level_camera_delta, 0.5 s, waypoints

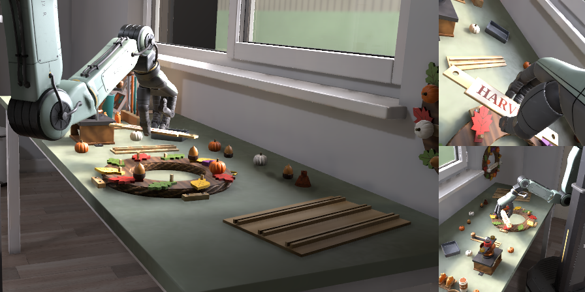R -161 274 1528, -1 100 1, 42 -1 91, 35, tips 19 29 149, 30 83 150, 8 83 150, -13 51 67. Base. Camera 380, 1 20 98, 100 -5 0

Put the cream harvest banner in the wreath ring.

R527510377499569500485t502519495i499489497m500491497r500500500 B500500500
